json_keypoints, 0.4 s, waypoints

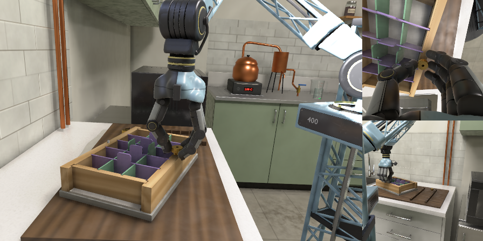R 614 -68 111, -1 -1 -100, -86 51 0, 22, tips 0 -23 176, 30 16 177, 0 23 179, -30 16 177. Camera 865 461 331, -42 -87 -26, -90 42 6
{"arm": {"points": [615.6, -67.0, 230.6, 632.7, -79.3, 110.6, 596.2, -57.6, 110.7], "thumb": [0.0, -23.0, 176.1], "index": [30.3, 15.9, 177.3], "middle": [0.0, 22.7, 178.9], "ring": [-30.3, 16.3, 177.5]}}

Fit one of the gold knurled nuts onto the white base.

{"arm": {"points": [614.0, -68.0, 230.5, 617.0, -83.1, 110.7, 609.9, -56.2, 110.3], "thumb": [0.0, -16.6, 174.1], "index": [30.3, 15.8, 177.3], "middle": [0.0, 14.3, 176.6]}}
